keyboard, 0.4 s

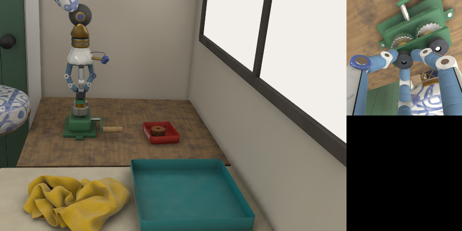R -285 449 1389, 1 100 0, -71 1 -71, 22, tips 0 -19 147, 16 10 147, -16 10 146. Base. Camera 586, 3 35 94, 100 -8 0

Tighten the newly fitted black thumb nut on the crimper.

> r4 q37 z4 thumb 0 -13 5 index 17 10 9 middle -12 10 6
